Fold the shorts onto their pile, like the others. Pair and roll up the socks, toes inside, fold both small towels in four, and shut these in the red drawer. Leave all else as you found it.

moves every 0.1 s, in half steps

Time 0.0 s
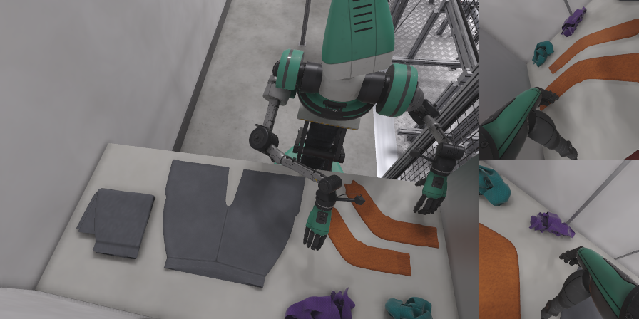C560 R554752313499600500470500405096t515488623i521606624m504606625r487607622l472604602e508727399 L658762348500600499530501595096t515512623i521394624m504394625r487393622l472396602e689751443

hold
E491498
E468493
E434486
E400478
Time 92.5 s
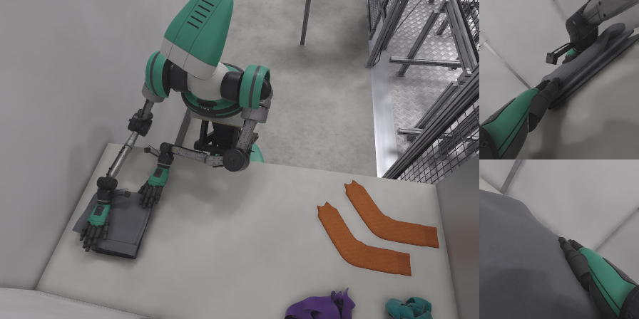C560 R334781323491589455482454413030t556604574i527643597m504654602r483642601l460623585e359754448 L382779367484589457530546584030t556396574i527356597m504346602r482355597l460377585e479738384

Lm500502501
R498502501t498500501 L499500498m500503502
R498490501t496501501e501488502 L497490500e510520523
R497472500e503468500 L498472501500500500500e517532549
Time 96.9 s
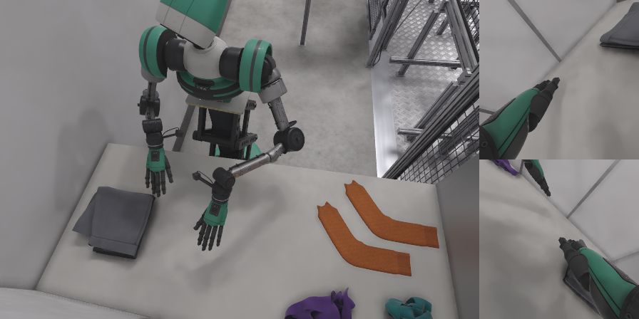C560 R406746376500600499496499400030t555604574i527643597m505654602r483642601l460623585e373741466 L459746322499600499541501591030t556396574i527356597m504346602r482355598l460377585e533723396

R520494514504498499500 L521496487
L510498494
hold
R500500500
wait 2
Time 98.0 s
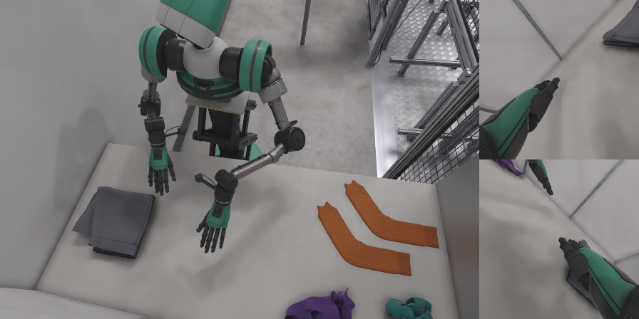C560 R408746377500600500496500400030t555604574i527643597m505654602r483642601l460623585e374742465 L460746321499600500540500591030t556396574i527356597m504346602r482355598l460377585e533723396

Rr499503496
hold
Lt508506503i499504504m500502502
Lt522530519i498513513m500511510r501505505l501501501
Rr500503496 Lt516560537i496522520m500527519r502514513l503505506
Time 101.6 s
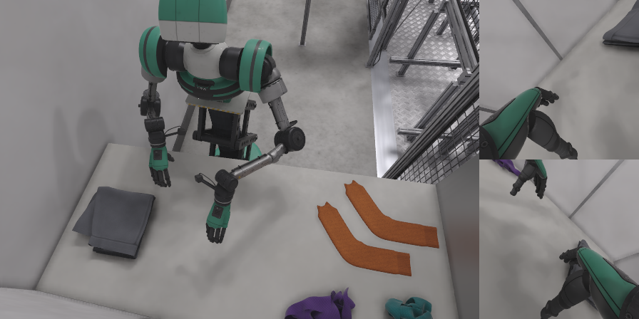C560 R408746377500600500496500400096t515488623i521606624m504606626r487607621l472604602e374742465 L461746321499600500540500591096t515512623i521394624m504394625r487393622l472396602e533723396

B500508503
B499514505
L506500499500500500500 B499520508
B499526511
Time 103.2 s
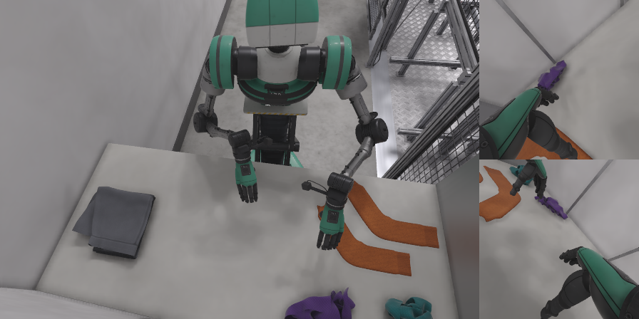C560 R498746358500600500517500401096t515488623i521606624m504606626r487607621l472604602e443742438 L561746313500600500521500598096t515512623i521394624m504394625r487393622l472396602e613723401

B496561524
B496559524
B496556524
B497553522
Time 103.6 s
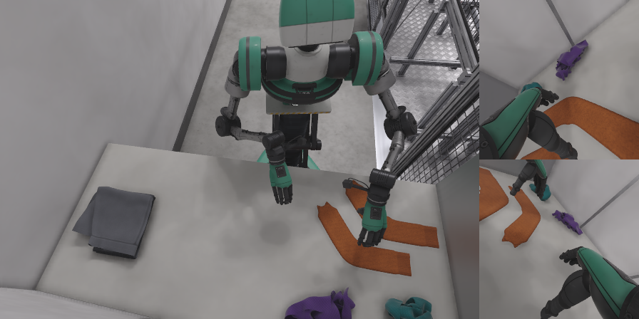C560 R529746355500600500523500403096t515488623i521606624m504606626r487607621l472604602e469742432 L595746315500600500514500599096t515512623i521394624m504394625r487393622l472396602e641723406

B497549520
B497545519
B497541517
B498536515
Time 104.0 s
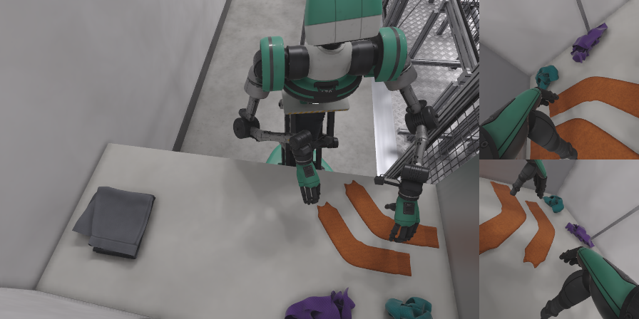C560 R552746355500600500528500404096t515488623i521606624m504606626r487607621l472604602e490742428 L620746319500600500509500600096t515512623i521394624m504394625r487393622l472396602e663723412

B499530512
B499524510
B499519508
B499512505
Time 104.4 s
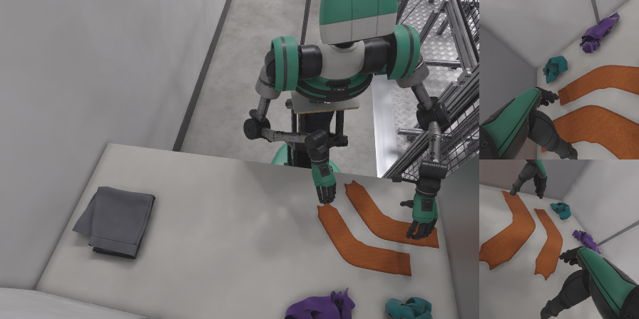C560 R565746355500600500531500405096t515488623i521606624m504606626r487607621l472604602e502742426 L634746321500600500506500600096t515512623i521394624m504394625r487393622l472396602e675723416

B500506502
hold
hold
hold
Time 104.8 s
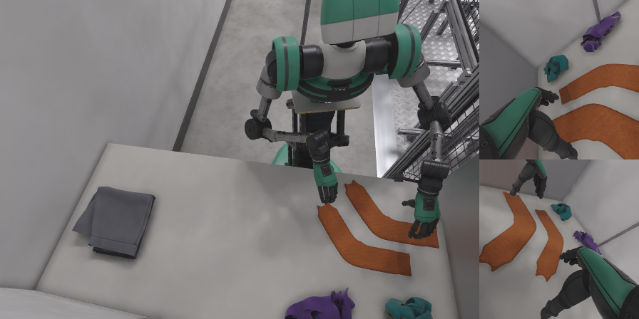C560 R565746355500600500531500405096t515488623i521606624m504606626r487607621l472604602e503742426 L634746321500600500506500600096t515512623i521394624m504394625r487393622l472396602e677723417

hold
hold
hold
hold
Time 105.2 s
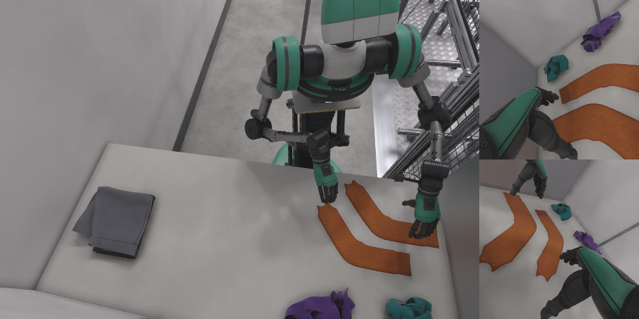C560 R566746355500600500531500405096t515488623i521606624m504606626r487607621l472604602e503742426 L635746321500600500506500600096t515512623i521394624m504394625r487393622l472396602e677723416

hold
hold
hold
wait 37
Le488512502
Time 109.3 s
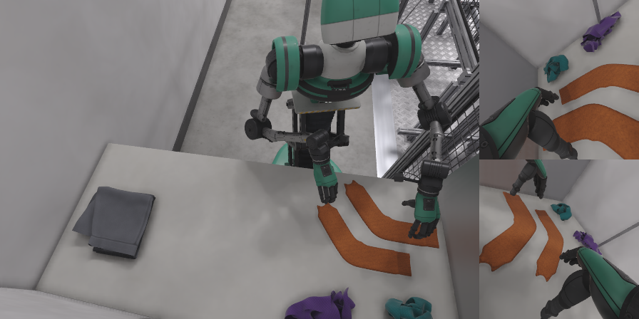C560 R565746355500600500531500405096t515488623i521606624m504606626r487607621l472604602e503742426 L634746321500600500506500600096t515512623i521394624m504394625r487393622l472396602e677723416

Le469528503
L498500500e455538505
Le450538506
Le461528504
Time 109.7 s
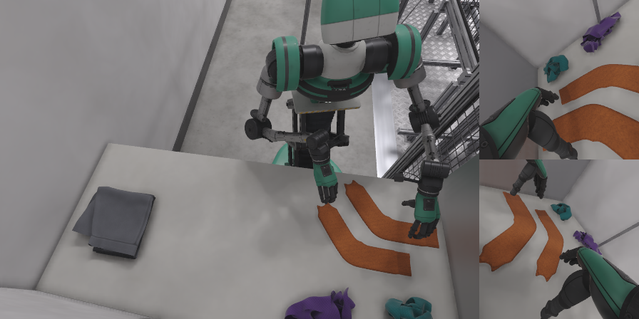C560 R565746355500600500531500405096t515488623i521606624m504606626r487607621l472604602e503742426 L634746321499600500506500600096t515512623i521394624m504394625r487393622l472396602e669729417

hold
hold
hold
hold
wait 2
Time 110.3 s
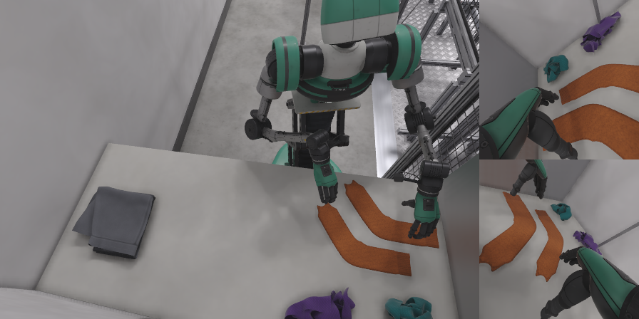C560 R565746355500600500531500405096t515488623i521606624m504606626r487607621l472604602e503742426 L634746321500600500506500600096t515512623i521394624m504394625r487393622l472396602e667731418

R514500504t500503501i500493501m500497500r500496500l500498501 L508502499t500491502i500503501m500504500r500503500l500502501
R531502507500498500500t500509501i500487501m500491499r500490500l500494503 L519506497t500486501i500509501m500509500r500509500l500506504
R551504510500496500500t500511501i500485501m500489500r500488500l500492504 L531514493t500484501i500511501m500513500r500511500l500508504
R565508514500496500500t500511500i500488500m500488500r500488500 L540520490t500488500i500512500m500512500r500511500
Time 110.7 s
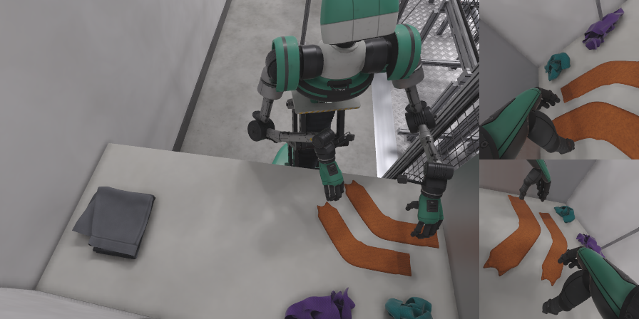C560 R573746357500600500533500406081t516498624i521591625m504597625r487596621l472598606e507742425 L639748320500600500506500600077t515497624i521405626m504405625r487403622l472403606e668730418

R571514515500494500500t499512500i500488500m500487500r500487500l500495502 L540524488t500488500i500511500m500512500r500511500l500505502
R571518513500494500500t499513500i500489500m500488500r500487500l501493503 L540526490t500489500i500511500m500512500r500511500l500507503
R567524512500494500500t500514500i500495500m500488500r500488500l501488503 L538528490t500495500i500511500m500511500r500511500l500512503
R565528512500494500500t500510500i500495500m500494500r500495500e523498485 L538532492t500496500i500504500m500505500r500505500l500511502
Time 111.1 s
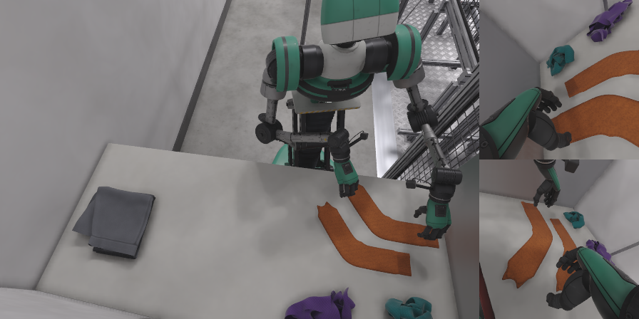C560 R587751359500600500537500407052t515513624i521580625m504581625r487580621l473587609e515743423 L647754317500600500506500600053t515487624i521419626m505419625r487417622l472414609e670730420

R563534510500494500500t500503500m500495500r500495500e512492478 L536536491i500504500m499504500r500505500
R562538508500494498500t500502500m500496500l500496500e506488473 L534538491t500491500i500504500r500504500l500504500
R556544505t500503500i500498500m500498500l500495500e508490477 L530540490500500500500t499500500i500502500r500502500l500501500
R550548504t501516498i500492499m500496499e514496488 L526542492t500493499i500505500m500503500r500501500l500501500
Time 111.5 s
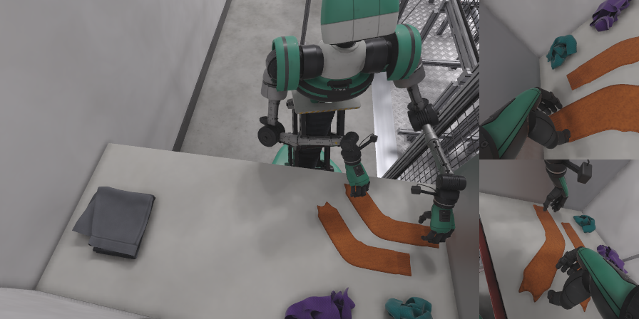C560 R599760361500600500540500408044t515517624i521576625m504577625r487577621l473580610e517741418 L654762315500600500506500600045t515482624i521422626m504422625r487420622l472419609e671730421

R540550502t500501500i500499500m500499500 L519540495t500503500i500499500m501500500
R530546503i500502500 L515534496i500499500m500499500
R520538501 L510526498
R512526500 L504518499
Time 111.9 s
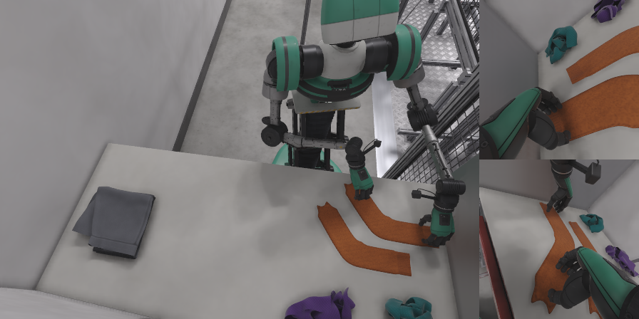C560 R605768361500600500540500408043t515518624i521576625m504576625r487577621l473579609e521742418 L657769314500600500506500600047t515484624i521422626m504422625r487421622l472419609e671731421

R506514501 L502510500
hold
R500500500
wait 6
L500500500
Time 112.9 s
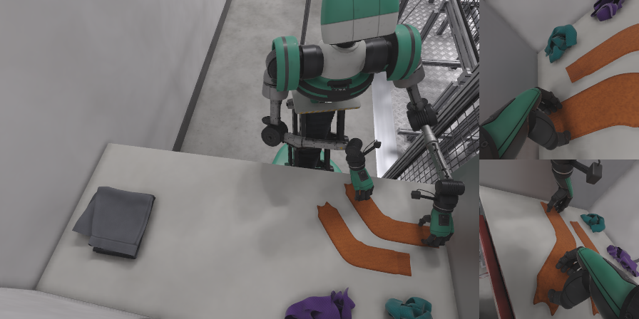C560 R606770361500600500540500408044t515518624i521576625m504576625r487577621l473579609e521742419 L657769314500600500506500600048t515484624i521422626m504422625r487421622l472419609e671731422

R500504500 L500504500
R500506500 L500506500
R500508500 L500508500
R500506502 L500506500
